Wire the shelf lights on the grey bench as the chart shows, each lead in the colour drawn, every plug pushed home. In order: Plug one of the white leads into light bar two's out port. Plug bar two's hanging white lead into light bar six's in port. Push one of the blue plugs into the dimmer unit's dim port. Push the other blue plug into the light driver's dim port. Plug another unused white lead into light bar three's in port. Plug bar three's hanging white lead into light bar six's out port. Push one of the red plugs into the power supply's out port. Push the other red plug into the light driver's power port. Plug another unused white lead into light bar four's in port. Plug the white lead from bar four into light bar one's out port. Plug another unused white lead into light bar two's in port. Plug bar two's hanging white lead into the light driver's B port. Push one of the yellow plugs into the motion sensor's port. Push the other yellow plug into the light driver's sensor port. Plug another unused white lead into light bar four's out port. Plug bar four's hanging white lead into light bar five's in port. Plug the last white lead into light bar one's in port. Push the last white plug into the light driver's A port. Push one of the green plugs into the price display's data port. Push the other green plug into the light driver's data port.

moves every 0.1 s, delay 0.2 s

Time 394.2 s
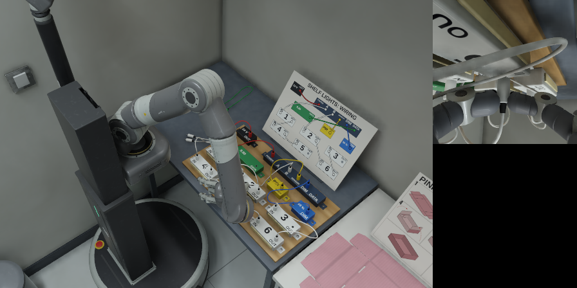C550 R506825471489564576401499487006t500483657i530595676m500513660r470595676e488696463

R500508501
R500507501
hold
hold
R500504501
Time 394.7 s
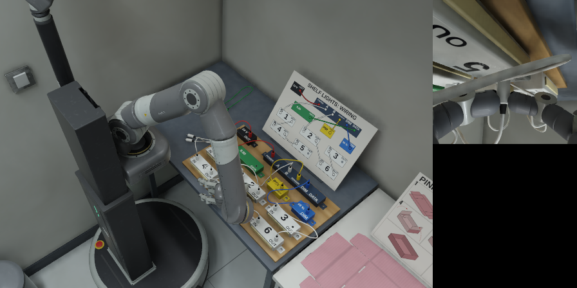C550 R506826471489564576401499487007t500483657i530595676m500513660r470595676e489697462

R500502500t500515492m500475484
Rt500511494i500507497m500482489r500508496
Rt500502498i500520489m500496496r500519489
Rt500496500i500522486m500506499r500522486
Rt500495501i500522484m500507500r500519487
Rt500495501m500508501r500512491
Rm500504501r500508494
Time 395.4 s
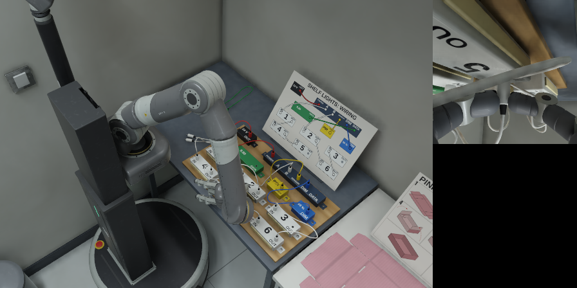C550 R506826471489564576401499486010t500481657i530614665m500515659r470613665e489697462

Rt500499500r500505496
Rm500499500
hold
hold
R500489496t500498500m500502500
R501478490e486487499
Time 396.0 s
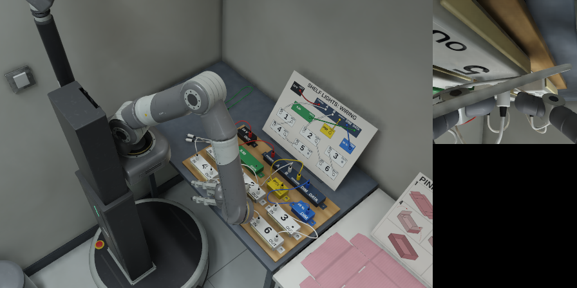C550 R506827471489564576401499486018t500478657i530624657m500520660r470624657e489697462

R503470480
R507467477501499499500
R514467496504496495500
R519469521506493490500
R521473538507492488500
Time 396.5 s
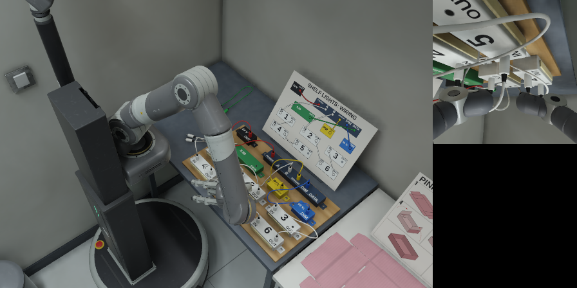C550 R509812464489564576401501486022t500476657i530625657m500522660r470624657e481690462

R521477544507491487500
R521479544507492487500
R521479545507493487500
R521478545507493487500
R521478545507493487500
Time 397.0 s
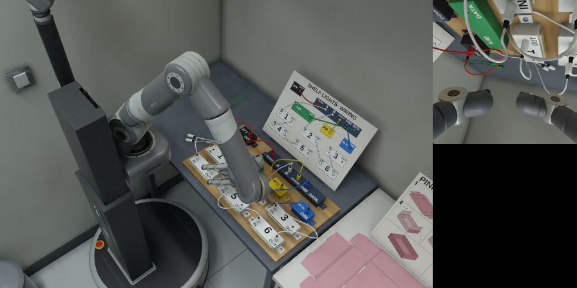C550 R521798485491557582408526472022t500476657i530625657m500522660r470624657e477684471

R521479544507493486500e495494509
R521479545507493486500e496495508
R521478544507494486500
R520479545506494486500
R517479546506494486500
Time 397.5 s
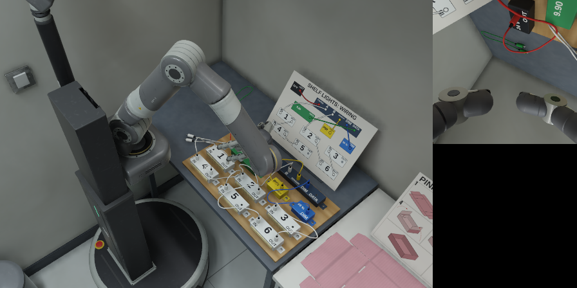C550 R533786510492548587423553464022t500476657i530625657m500522660r470624657e475681477

R513479547506493485500
R507480547506492485500
R501481547506491485500
R493482546506490485500
R487484544505489486500
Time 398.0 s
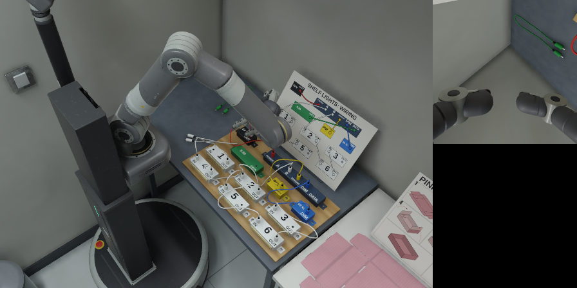C550 R540774537491541591447575461022t500476657i530625657m500522660r470624657e474679484

R483485544505489487500
R482486543506489487500
R482486542507489486500
R481486541507489487500
R479489538506489487500
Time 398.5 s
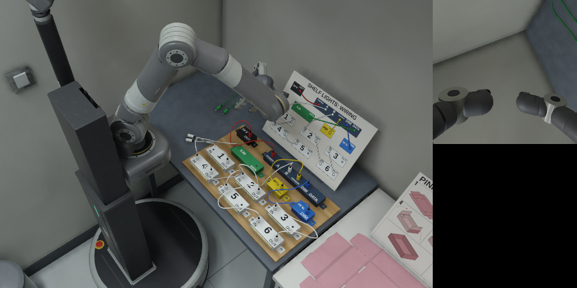C550 R532765562481535592479590462022t500476657i530625657m500522660r470624657e470676490

R478493535505488486500
R477497529505488486500
R476501524505489487500e500500502
R475505518504488487500
R474508513503488487500
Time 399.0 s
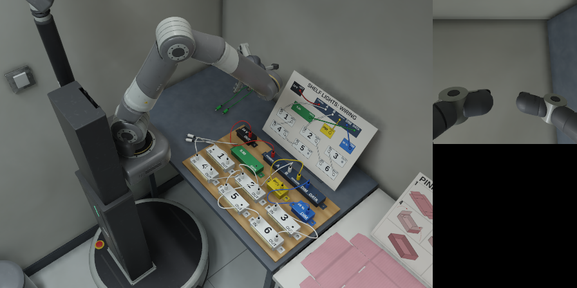C550 R520761581469532590512595470022t500476657i530625657m500522660r470624657e469676494

R473511511503488487500
R473512509503487487500
R476513505503487487500
R477515501503487487500
R479516496503487487500
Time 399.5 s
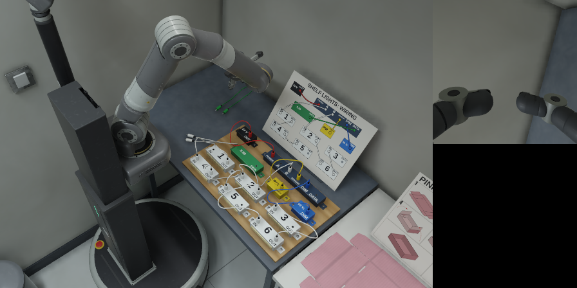C550 R505767588457536583542589483022t500476657i530625657m500522660r470624657e470676496

R481518493503487487500
R482520489503487487500
R483521487502487487500
R484520486503487488500
R484521485503486488500
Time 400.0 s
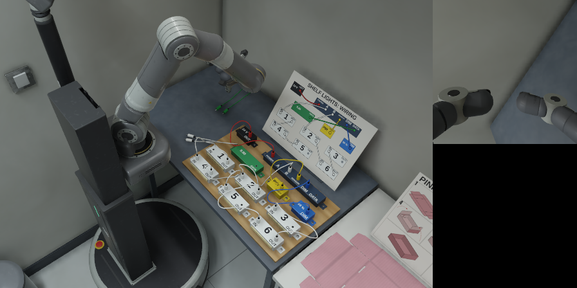C550 R493777584448543573565576502022t500476657i530625657m500522660r470624657e471677496

R484522485503486488500
R484521486504485489500
R485520485505485489500
R487520485505486489500
R488518484505486489500
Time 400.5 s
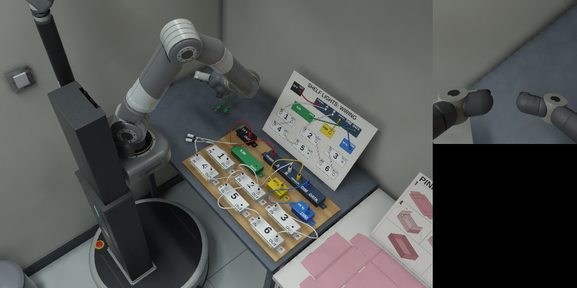C550 R484789576440551562577558527022t500476657i530625657m500522660r470624657e474679495

R490516483505487489500
R492515482506487488500
R493514482507487488500
R494512482507487489500
R495512482507487489500
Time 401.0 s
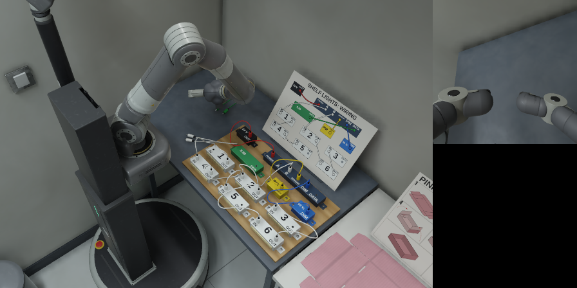C550 R478799566438558553577535553022t500476657i530625657m500522660r470624657e476680492

R495512482507487489500
R495512481506487489500
R494512481506487489500
R495512482507486489500
R495512482507486490500
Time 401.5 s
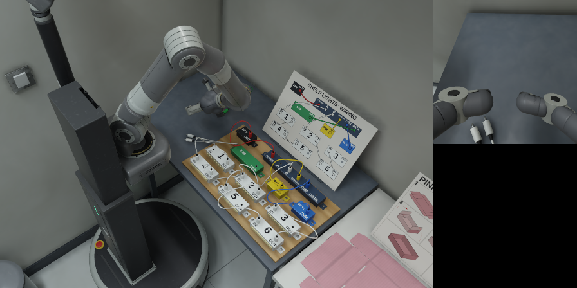C550 R475806556439565546566511574022t500476657i530625657m500522660r470624657e475679488

R495512482506486490500
R495513481506486490500e501502490
R495514482506486491500
R496522484505488493500
R497530489504490495500
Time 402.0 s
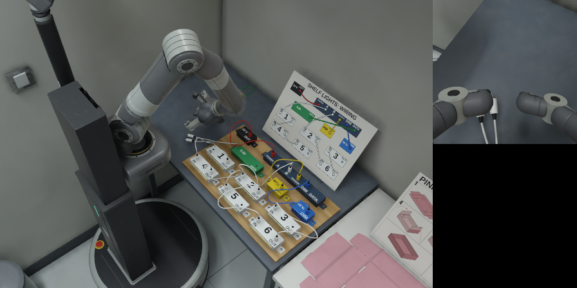C550 R472813545441571539544488589022t500476657i530625657m500522660r470624657e476680483

R499530494502495497500
R500524498500499498500
R499513500
hold
hold
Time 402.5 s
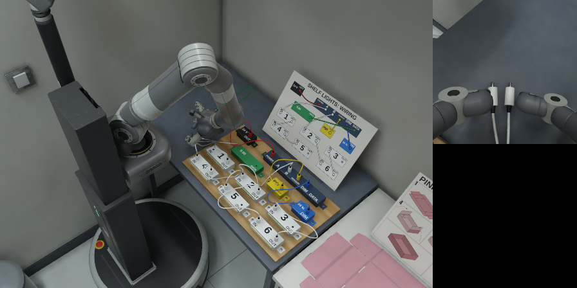C550 R471827541441573535532481593022t500476657i530625657m500522660r470624657e486689481

hold
R500503499500497500500
R500508499500494500500
R500516499500495500500
R500523499500496500500
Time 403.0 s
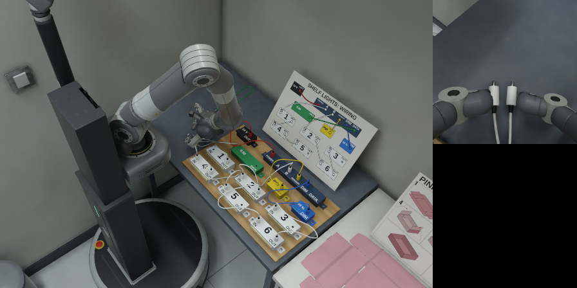C550 R471829541440573534529481594022t500476657i530625657m500522660r470624657e488690482

R500522499
R500516500
R500508500500500499500
Rt500505500m500497501
Rt500506500
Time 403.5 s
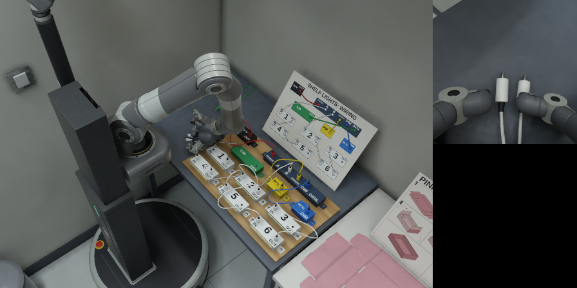C550 R471838540438572531524480595021t500476657i530625657m500520658r470624657e496698483

Rm500498502
Rt500504500m500496501
Rm500496501
Rt500503501m500496501
Rt500503500m500496500
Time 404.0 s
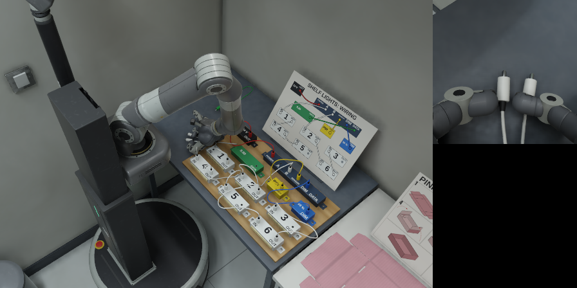C550 R471839540439573530524481595011t500482658i530625657m500516659r470624657e496698483

Rt500504500m500495500
Rt500500499m500499500
Rt500503498i500497503m500494497r500497502
Rt500504497i500495504m500492496r500494505
Rt500505498i500493506m500492496r500493505
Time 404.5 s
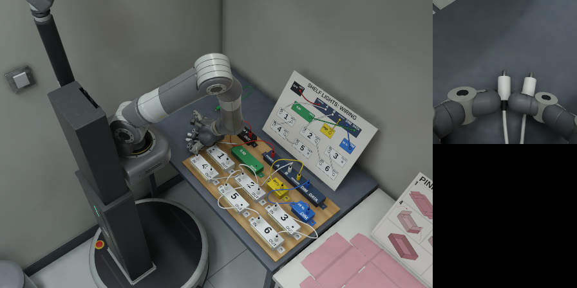C550 R471839540439573530524481595006t500484658i530625657m500513661r470624657e496698483

Rt500506497i500492506m500491495r500494505
Ri500492506m500490495r500493505
Ri500492506r500493505
Rt500507496i500492505m500489494r500492505
R500501500i500492505m500488494r500492505
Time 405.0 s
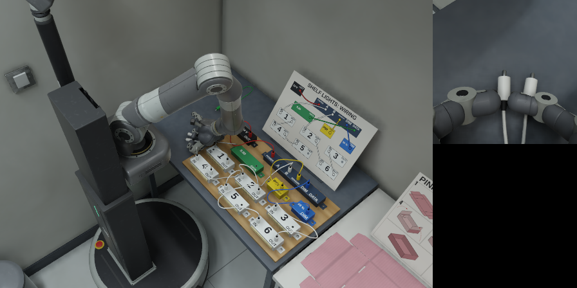C550 R471839540439573531524481595006t500484658i530614665m500513660r470615665e496698483

R500500500t500508496i500492505m500487493r500492505
R500496500t500508495i500492505r500493504
R500491500t500508496i500492504r500493504
R500485500i500493503r500493504
R500480500i500495502r500494503
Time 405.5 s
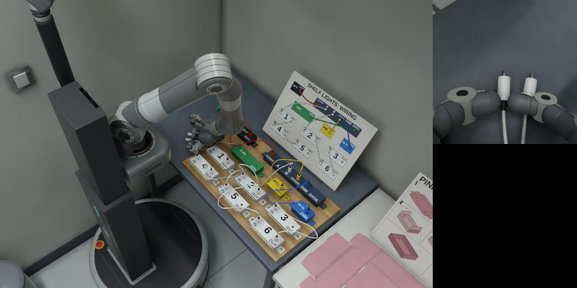C550 R471837540439573531524480595006t500484658i530602673m500513661r470603672e495696483

R499480500i500497502r500495503
R499483500t500509495m500486492
R500490500t500511494m500483491r500498501
Rt500508495i500498501m500487493r500498501
hold
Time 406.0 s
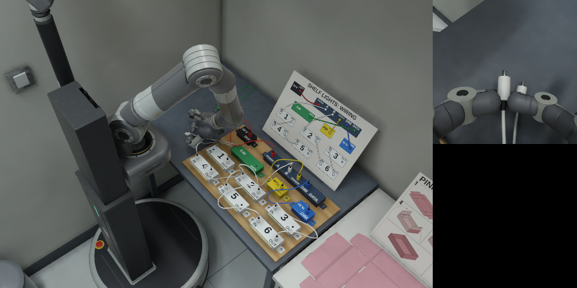C550 R471828540439573531524480595006t500484659i530596676m500513661r470596676e487689483

Rt500509495i500499500
R500499500
R501498499497501499500
R503496498493503498500
R505493497489504496500m500485492
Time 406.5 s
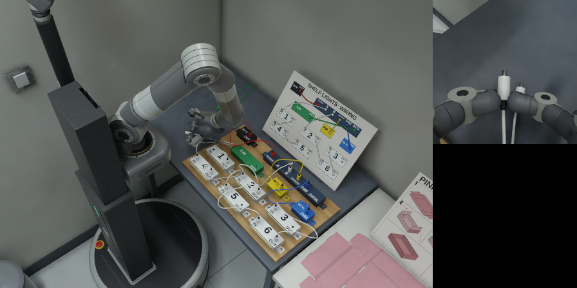C550 R471827540440574530525482595006t500484659i530594677m500513661r470594677e486688483

R506491496486505495500t500511494m500483490
R507491495484506494500t500513492m500481488
R507491494484507493500t500514491m500479486
R507490494485507493500t500516490m500476484
R507490495485507493500t500517489m500474482
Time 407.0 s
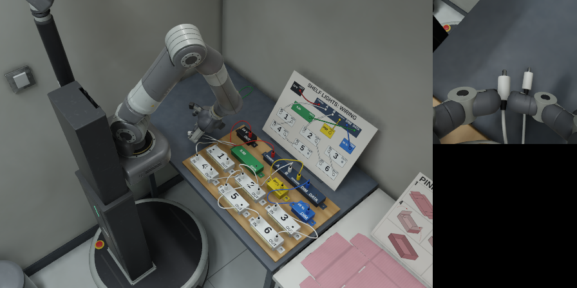C550 R475823537450585515535504594006t500484659i530594676m500513661r470594677e473678494

R507491495484507492500
R507491495484507492500
R507490495485508492500
R508491495486508491500
R508491495486507490500
